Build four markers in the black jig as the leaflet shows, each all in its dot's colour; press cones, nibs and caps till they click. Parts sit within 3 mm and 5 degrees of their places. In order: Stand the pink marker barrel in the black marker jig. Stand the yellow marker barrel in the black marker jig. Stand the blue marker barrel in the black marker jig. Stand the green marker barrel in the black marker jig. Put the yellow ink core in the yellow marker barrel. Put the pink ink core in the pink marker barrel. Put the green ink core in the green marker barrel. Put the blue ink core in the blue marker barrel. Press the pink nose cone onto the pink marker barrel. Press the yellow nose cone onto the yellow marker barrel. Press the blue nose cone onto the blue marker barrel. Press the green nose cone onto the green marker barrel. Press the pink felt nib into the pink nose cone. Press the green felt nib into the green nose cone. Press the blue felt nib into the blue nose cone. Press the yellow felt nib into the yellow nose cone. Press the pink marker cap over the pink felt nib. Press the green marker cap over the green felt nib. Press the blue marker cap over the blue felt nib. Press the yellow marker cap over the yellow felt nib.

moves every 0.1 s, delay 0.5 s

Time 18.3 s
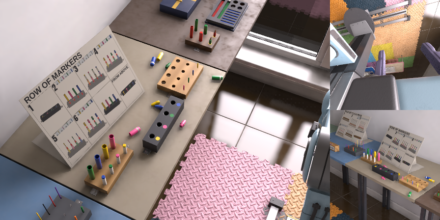C552 R601728394500600501544499590072e567636333

hold
B500497500
B500488500
B500477500
B500466500
B500456500
B500448500
B500442500
B500438500
B501437500
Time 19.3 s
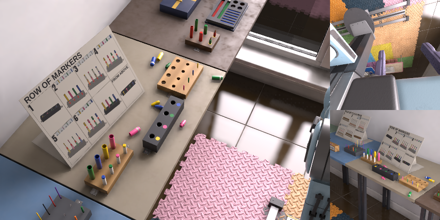C552 R604728400500600501544499590072e569636337

B501437499
B500440499
B500446500
B500453500
B500462500
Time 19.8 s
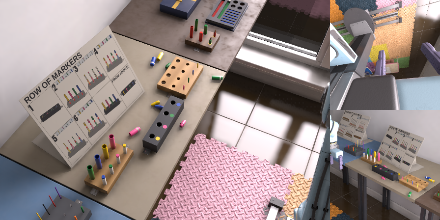C552 R617728427500600501544499590072e582636362

B500471500
B500483500
hold
hold
hold
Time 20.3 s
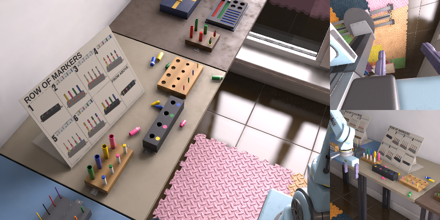C552 R631728454500600500544499590072e596636390

hold
hold
R498500500500500500460
R490502499500500500460
R480504497500500500460
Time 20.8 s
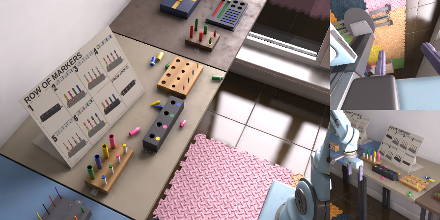C552 R633728459500600501544499590072e599636398

R466506495500500500465
R455507494
R447508493
R444509493
R444510493
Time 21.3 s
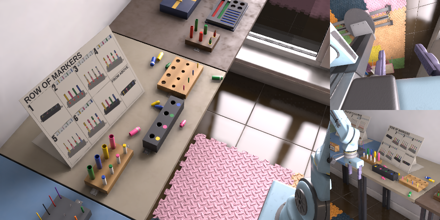C552 R631729459500600501544499590053e599635397

R444510493
R443510493
R443510492
R445509493
R444509493
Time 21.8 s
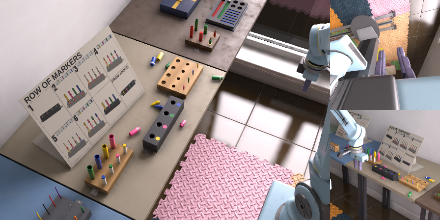C552 R604733456500600501545499590025e593634391

R443510493
R443510493
R443510493500499500500
R443510493
R443509493
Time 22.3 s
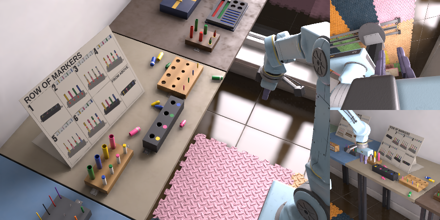C552 R573739452500600501545499589025e584634390

R444509493
R443510493
R443510493
R444509493
R444509493
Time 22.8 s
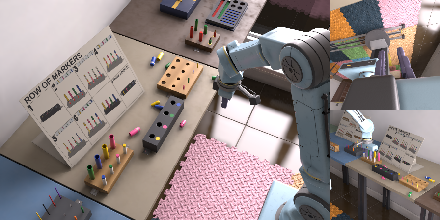C552 R542744448500600501544499590025e571638393

R444510494
R444510493e464523498
R444510493
R442510493
R443510494
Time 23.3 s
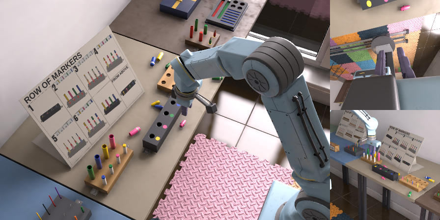C552 R511749443500600501544499590025e553646394

R444510493
R445511493
R451511494
R461511495
R472511496
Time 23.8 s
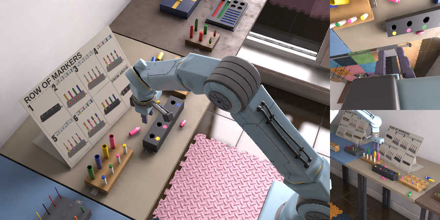C552 R480754440500600500544500590025e534659394

R486510499
R495510500
R500507500
R501502500
hold
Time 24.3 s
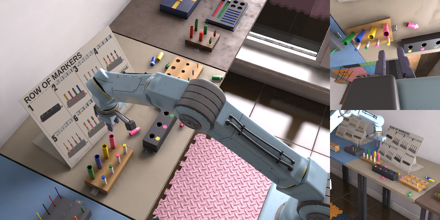C552 R455760436500600500544499590025e519677394

hold
hold
R500506502
R500512503500500501500
R500516502
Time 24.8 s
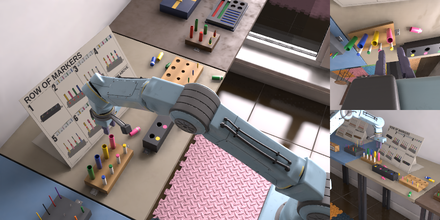C552 R452764436500600500544500590025e516681395

R501517501
R501518500
R500518500
R500517500
R500518500
R501515501
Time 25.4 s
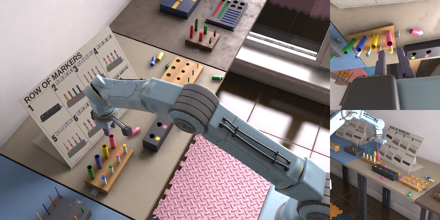C552 R452768437499600500544500590025e515683396

R501511501
R501507502
R500504501
hold
R500500500
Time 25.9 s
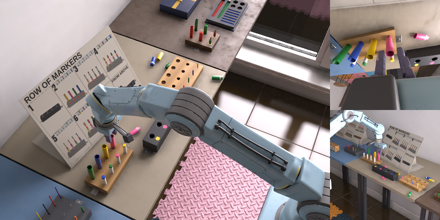C552 R452778437499600500544500590025e513688397

R500500500500500500475
hold
hold
hold
hold
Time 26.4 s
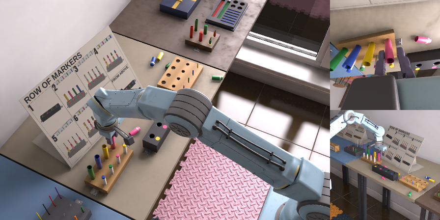C552 R453781437499600500544500590025e513690398

hold
hold
hold
R500491500
R500482500
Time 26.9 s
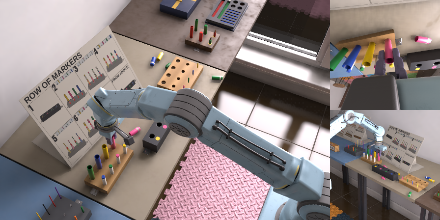C552 R453781437499600500544500590016e513690398

R502475501
R505472503
R514472507
R523476512
R534483519
R542489524
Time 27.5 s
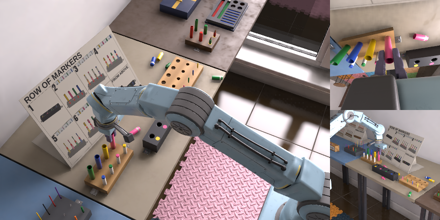C552 R453776437499600500544500590016e514688398

R547495525
R546499524
R544501523
R540502522500499500500
R530504517
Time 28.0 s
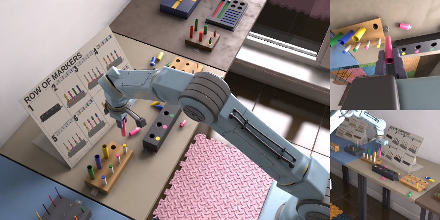C552 R465764444499600501544500590016e521676399

R522506512
R511507506e501501503
R504508502
hold
R500502500
